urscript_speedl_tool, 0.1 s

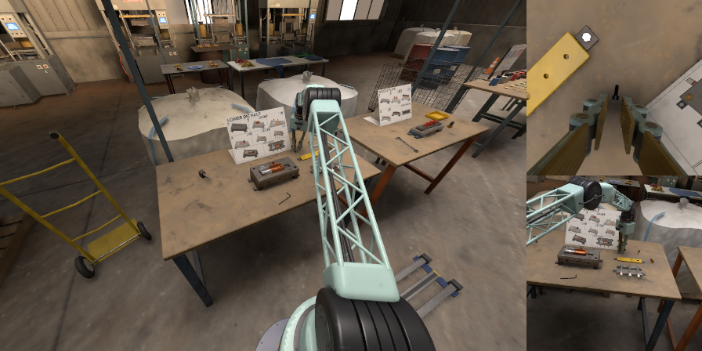R 239 752 1134, 0 100 0, -91 0 41, 20. Base. Camera 775, 0 67 75, 100 0 0

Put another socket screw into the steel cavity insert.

speedl(in_tool([0.000, 0.000, 0.000, 0.00, 0.00, 0.00]), a=5)
rq_move(254)
set_base([0.000, 0.000, 0.00])
